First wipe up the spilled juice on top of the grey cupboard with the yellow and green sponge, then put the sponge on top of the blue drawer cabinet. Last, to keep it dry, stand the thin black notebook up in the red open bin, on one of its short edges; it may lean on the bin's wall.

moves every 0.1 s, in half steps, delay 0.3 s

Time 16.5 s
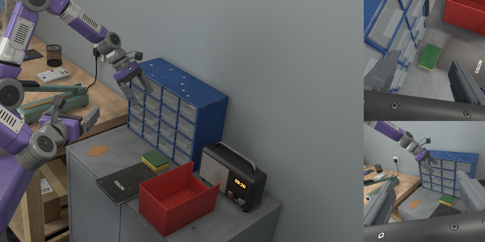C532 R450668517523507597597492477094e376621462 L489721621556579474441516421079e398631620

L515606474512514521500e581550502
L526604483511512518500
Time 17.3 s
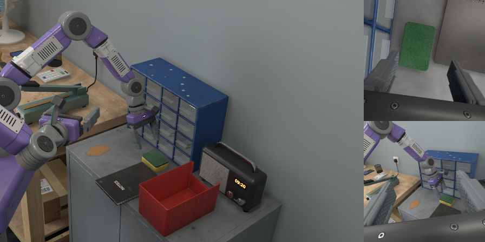C532 R450668517523507597597492477094e375621462 L498763614530593480425510435076e430653620

hold
L500500500
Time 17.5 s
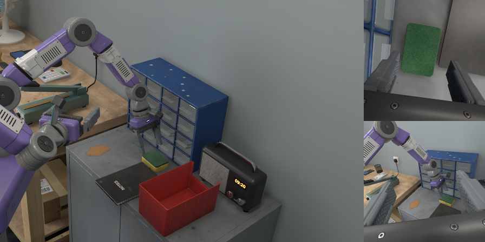C532 R450668517523507597597492477094e376621462 L500766614530593480424510436073e432656620

hold
hold
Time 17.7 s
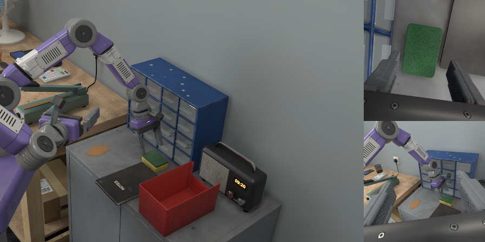C532 R450668517523507597597492477094e376621462 L500766614530593480424511436073e432656619

L509516500
L519536498
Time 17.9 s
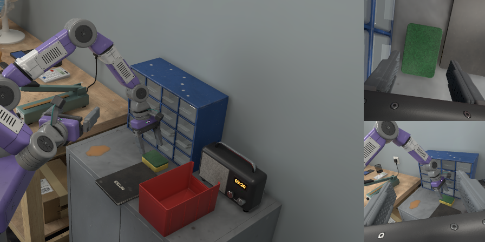C532 R450668517523507597597492477094e376621462 L500766614530593480424511436073e432656619

L522548495
L519546493500500500489
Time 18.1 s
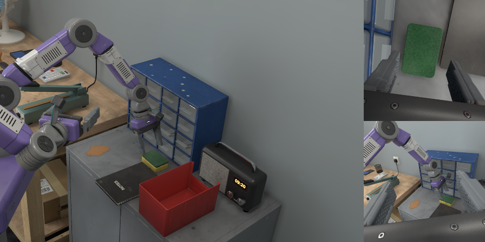C532 R450668517523507597597492477094e376621462 L501767614530593480424511436073e433657619

L511536494
L506524496
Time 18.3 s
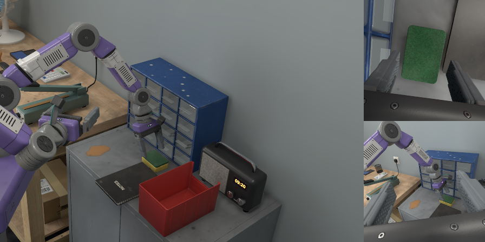C532 R450668517523507597597492477094e376621462 L503772614530593480424511436073e436661619

L505514498
L504512497
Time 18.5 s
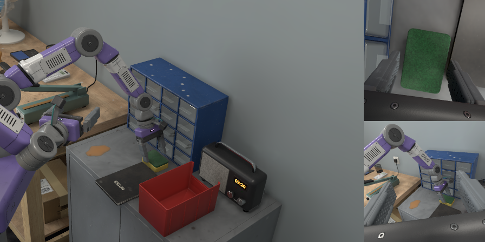C532 R450668517523507597597492477094e376621462 L504776613529593480424510436066e438665619

L504510497
hold
